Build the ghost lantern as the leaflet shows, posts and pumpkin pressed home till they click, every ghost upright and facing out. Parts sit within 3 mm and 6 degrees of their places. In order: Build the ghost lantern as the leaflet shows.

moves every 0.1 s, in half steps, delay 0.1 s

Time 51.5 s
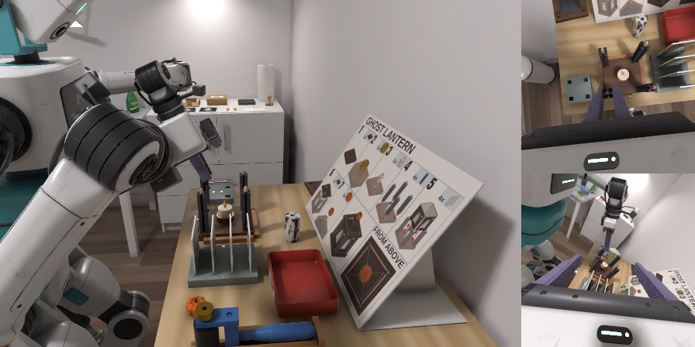C524 R467551383497540592589459521128e420578302 L467589448538592503508500400019e437536520

hold
L500506500
L500512500
L500516500
L500518500
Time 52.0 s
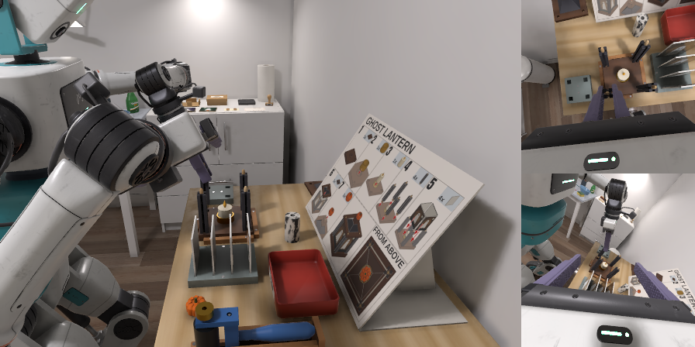C524 R467551383497540592589459521128e420578302 L467590448539592503508500400019e437536521

L500520500
L500522500
L500514500
hold
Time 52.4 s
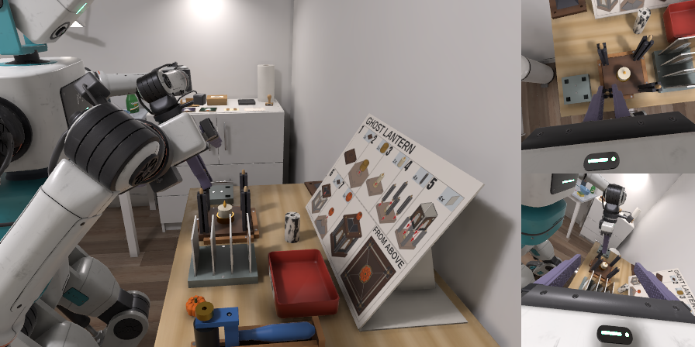C524 R467551383497540592589459521128e420578302 L467594448538592503508500400019e437539521

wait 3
L500514500
L500526500
L499528501
L500522500
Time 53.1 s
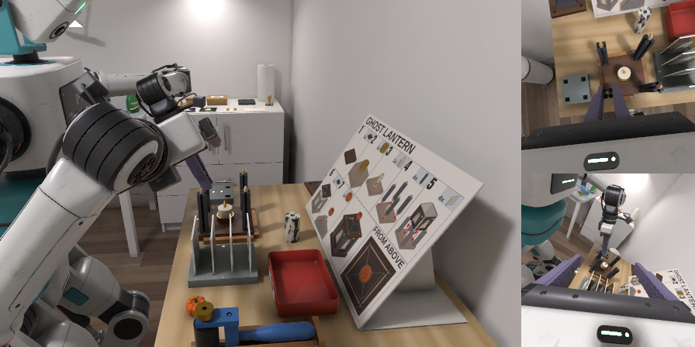C524 R467551383497540592589459521128e420578302 L467595448540592503508500400020e437540521

L499504501500498503500
L499488501
L500484500
hold
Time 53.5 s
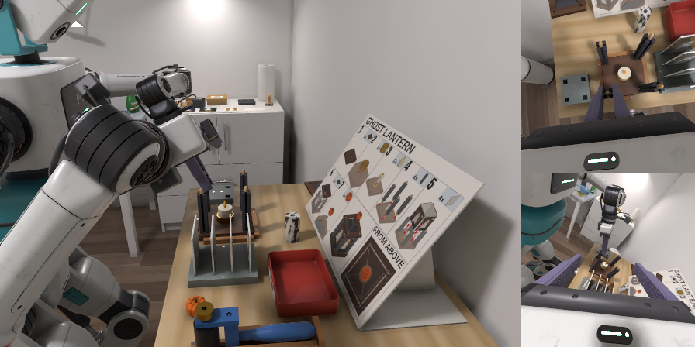C524 R467552383497540592589459521128e420578302 L467595448539592503508500400020e437540521

hold
hold
hold
R506510508492504503460 L499502501
R511524518483506506460 L499508501500500500517
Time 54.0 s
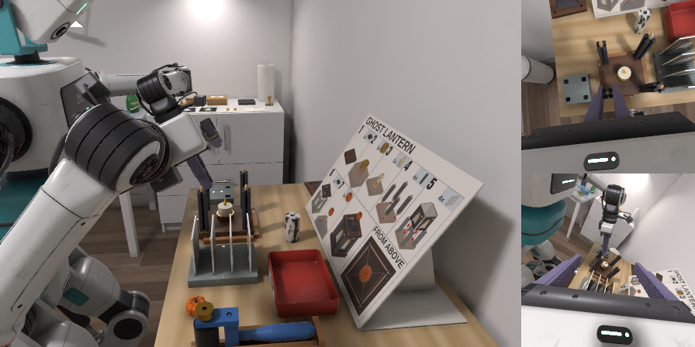C524 R467551383497540592589459521128e420578302 L467594448539592504509500400019e437539520

R515536525475508510460 L499508501
R518544525469512510500 L497500500
R518550525467514510500 L499476499
R518554525467514513460e529432486 L500450500e500466500
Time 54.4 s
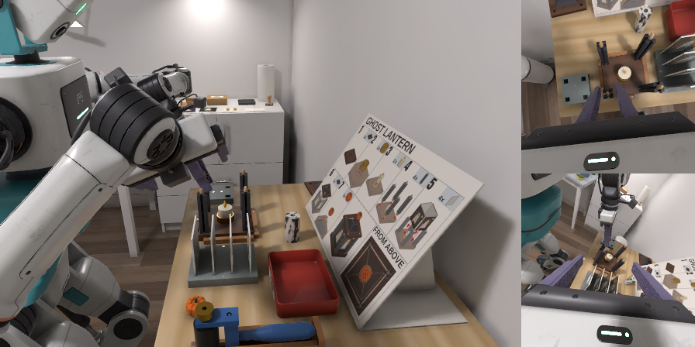C524 R470559388499556583593469522107e422567298 L467595448539592504508500400036e437540521

R519554520467514513460e547464508 L501434501499504499500
R518554519468514512460e561494528 L499432504500510500500
R517554520468514512460e567506539 L493440523500520500500
R514554518465514512460e567508545 L489452544500532500500
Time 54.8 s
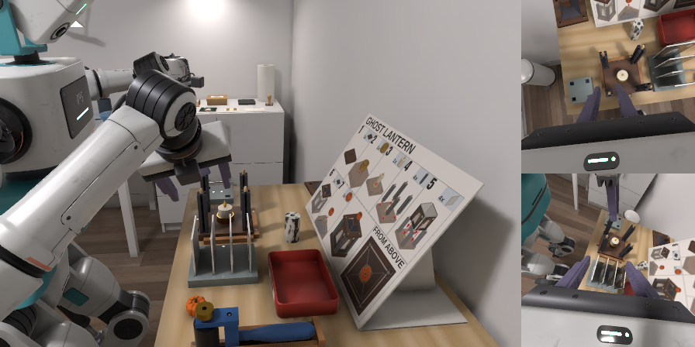C524 R474571393500575566597484518074e432558299 L467582448539592502505500400036e436532521

R511552515465512512470 L486464557500538500500
R509550511469510510500 L483474563500538500500
R506540505478508507500 L483482566500536500500
R503526500485506505500 L483484566500538500500
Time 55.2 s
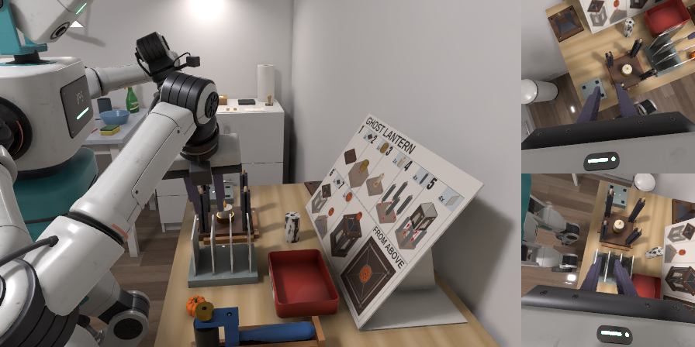C524 R477583396497589545599497512022e446561310 L464574460539592491479500402036e424531537

R500512500492504503500 L482488567500538500500
L481490569501538499500
R500500500 L481492569501538499500
L482492567500538500500
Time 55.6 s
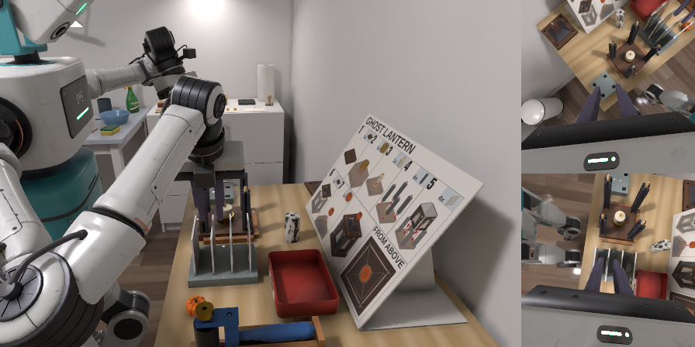C524 R477586396496592539600500509022e449562313 L460571475535591480452500412036e405535551

L481494569500538500500
L481496569500538500500
L479498568500536500500
L481498566500536500500
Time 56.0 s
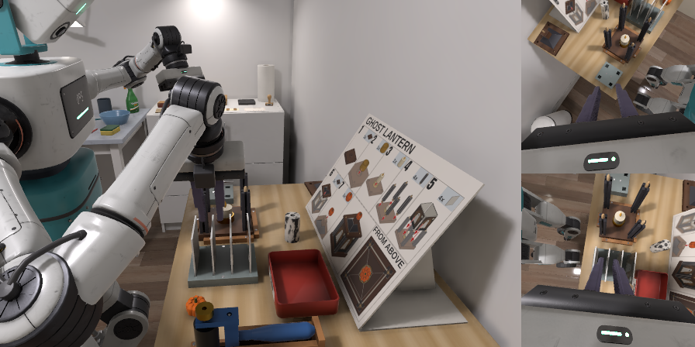C524 R477586396496592539600500509022e449562313 L456569490529591470429500430036e387538558

L483498555500530500500
L488500540501522501500
L494500522503512500500
hold
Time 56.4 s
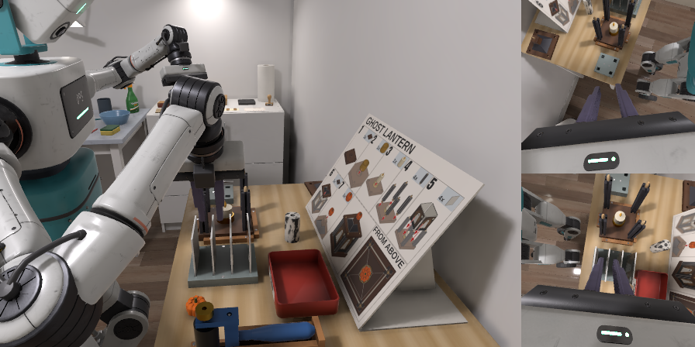C524 R477586396496592539600500509022e449562313 L452569502522591464415500448036e378539560

hold
hold
R500526500
R500552500
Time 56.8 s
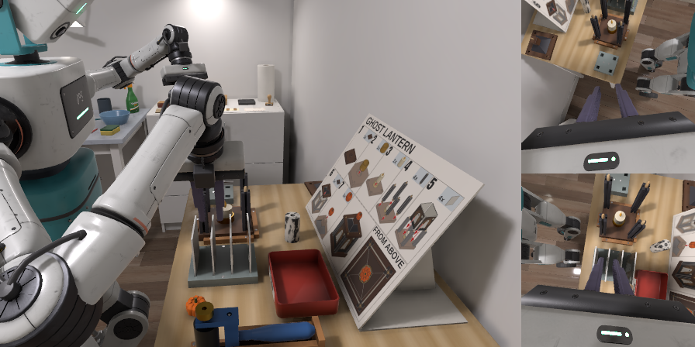C524 R477586396496592539600500509022e449562313 L452569503521591465414500449036e378539560

R500554500
R500542500
R500524500
hold
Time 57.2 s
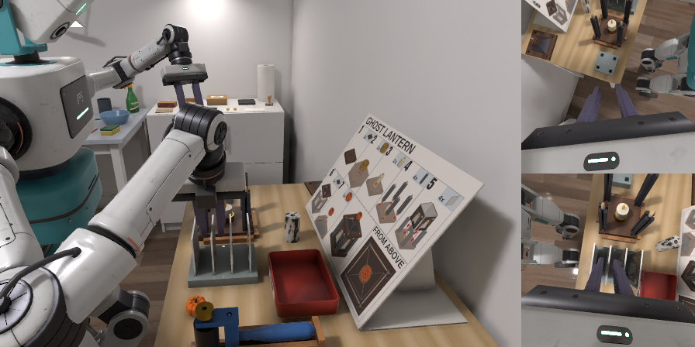C524 R477597396496592539600500509022e445565311 L452569503521591465414500449036e378539560

hold
R500500500500500500478
hold
hold
hold
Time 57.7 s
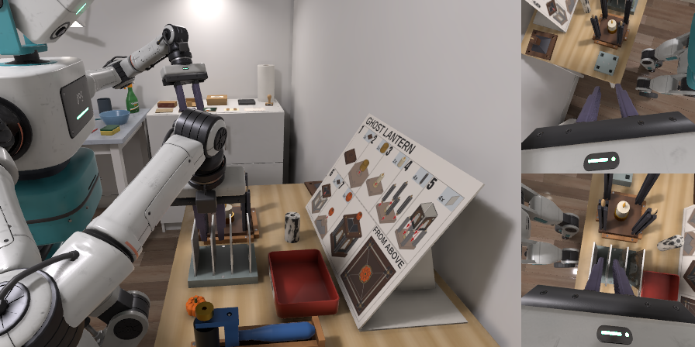C524 R477598396496592539600500509020e445565310 L452569503521591465414500449036e378539560

hold
hold
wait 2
R500476500500504500500
R501452501500510500500
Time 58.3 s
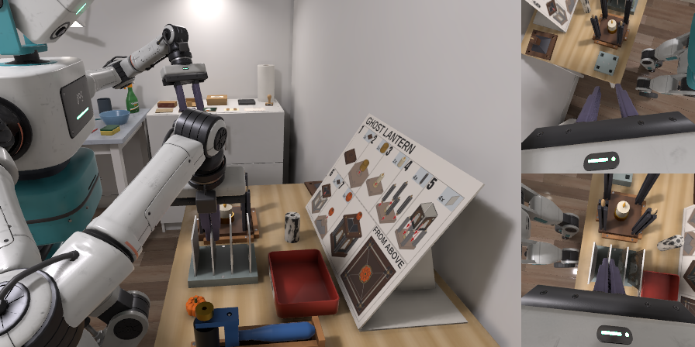C524 R477598396496592539600500509002e445565310 L452569503521591465414500449036e378539560

R503440503500522500500
R503438506500534500500
R504440514500538500500
R504444525500538500500
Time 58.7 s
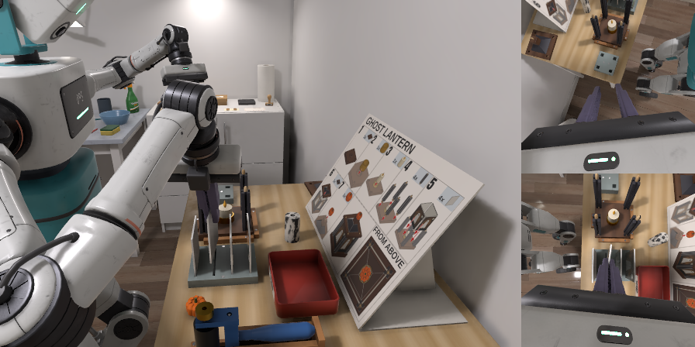C524 R477588397501592539600500496002e448561312 L452569503521591465414500449036e378539560

R503450535500538500500e538466526
R503454541500538500500e541458532
R502458545501538499500e542454538
R501464550503538500500e539446543
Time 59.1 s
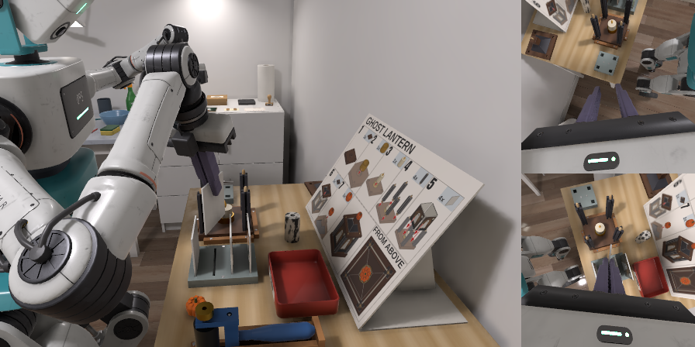C524 R478574404514592536593500464002e457554319 L452569503521591465414500449036e378539560

R503466554503540500500e538438548
R503470554501540501500e535434551
R501474555500538500500e533438559 Le500502500
R501476555501538499500e527438562
